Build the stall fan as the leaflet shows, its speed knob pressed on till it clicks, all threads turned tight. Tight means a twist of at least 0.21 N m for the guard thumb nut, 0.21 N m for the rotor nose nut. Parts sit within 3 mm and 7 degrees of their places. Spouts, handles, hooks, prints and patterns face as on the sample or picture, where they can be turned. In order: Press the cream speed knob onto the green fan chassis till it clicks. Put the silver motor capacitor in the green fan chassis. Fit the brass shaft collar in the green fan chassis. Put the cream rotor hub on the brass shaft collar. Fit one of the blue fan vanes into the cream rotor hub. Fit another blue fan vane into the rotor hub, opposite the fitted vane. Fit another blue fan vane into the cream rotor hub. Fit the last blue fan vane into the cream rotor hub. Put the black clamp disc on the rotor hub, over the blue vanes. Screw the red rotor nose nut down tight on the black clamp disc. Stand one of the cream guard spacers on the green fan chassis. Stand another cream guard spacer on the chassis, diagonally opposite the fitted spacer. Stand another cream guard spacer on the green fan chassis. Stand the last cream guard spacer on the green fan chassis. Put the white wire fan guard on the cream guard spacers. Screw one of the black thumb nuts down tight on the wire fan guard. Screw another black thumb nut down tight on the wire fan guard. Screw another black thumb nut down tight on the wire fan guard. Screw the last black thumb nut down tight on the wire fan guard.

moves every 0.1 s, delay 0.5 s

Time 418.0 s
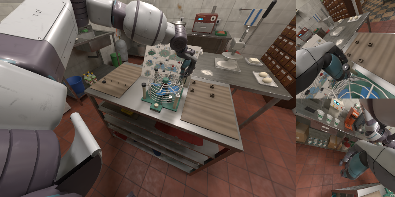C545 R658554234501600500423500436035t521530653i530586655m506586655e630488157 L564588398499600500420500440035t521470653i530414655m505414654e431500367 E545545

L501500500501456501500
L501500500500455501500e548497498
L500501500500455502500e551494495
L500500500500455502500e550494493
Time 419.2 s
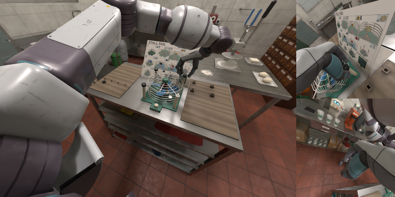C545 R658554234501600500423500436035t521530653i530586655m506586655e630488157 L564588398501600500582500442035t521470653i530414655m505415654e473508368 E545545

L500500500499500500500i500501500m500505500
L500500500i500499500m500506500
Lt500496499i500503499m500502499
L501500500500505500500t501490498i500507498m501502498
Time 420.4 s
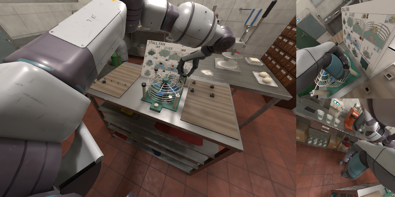C545 R658554234501600500423500436035t521530653i530586655m506586655e630488157 L564588398499600500582501443020t522464653i530424655m506423655e479504366 E545545

L499500499500545499500
L499500499499545499500e451509502
L499501499499544499500
L498501500499543499500
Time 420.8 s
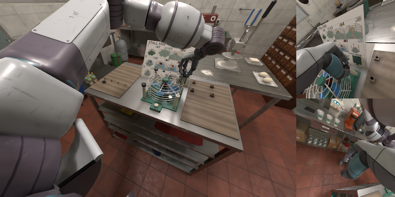C545 R658554234500600500423500436035t521530653i530586655m506586655e630488157 L565588398499600501532501405019t522463653i530424655m506424655e464502368 E545545

L498501500499541499500e465512499
L498501500499539498500
L498500500499536498500
L498500501499533499500e486511500
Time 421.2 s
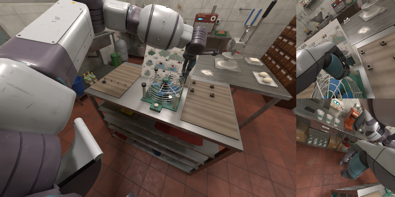C545 R658554234501600500423500436035t521530653i530586655m506586655e630488156 L565587398498600501467501405019t522464653i530424655m506424654e444505370 E545545

L499500501499531500500
L499500501499530500500e498507501
L499501502499529499500
L499500502499530500500
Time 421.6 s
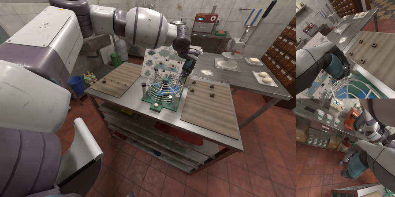C545 R658554234501600500423500436035t521530653i530586655m506586655e630488157 L564587397499600502420500440019t522463653i530424655m505424654e430510370 E545545

L499500502499532500500e511518505
L499501502499534500500
L499500502499537500500t499483495m501505498e526515506
L499500502499541501500
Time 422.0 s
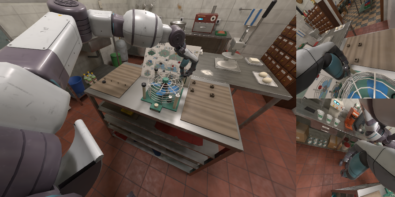C545 R658554234501600500423500436035t521530653i530586655m506586655e630488157 L564588397499600502402499482019t522463653i530424655m506424654e427514370 E545545

L500500502499544501500e545511505
L500501502499544501500
L500500502499544501500
L501500502499545502500e558505498
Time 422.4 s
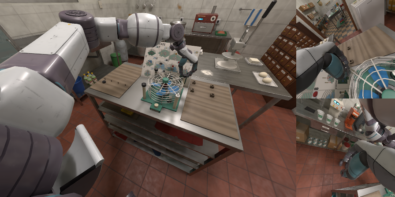C545 R658554234501600500423500436035t521530653i530586655m506586655e630488157 L563588397500600502405499530019t523463653i530424655m506424654e431521372 E545545

L501500502500545502500
L501500502500545502500e555497492
L502500502500545502500
L502500501501544502500t499486496i500511496m500506498e547496490
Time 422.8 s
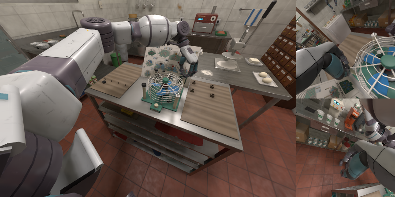C545 R658554234501600500423500436035t521530653i530586655m506586655e630488157 L563589397501600501441500581019t522463653i530424655m506423655e447527374 E545545

L502500501501543501500t500494499i500505499m500503499e539490490
Re500500500 L502500500501542501500t500501500i499500500m501500500e535474487
L502500500501538502500i499500500m500499500e529467486
L502500500501532502500i500499500e522472488
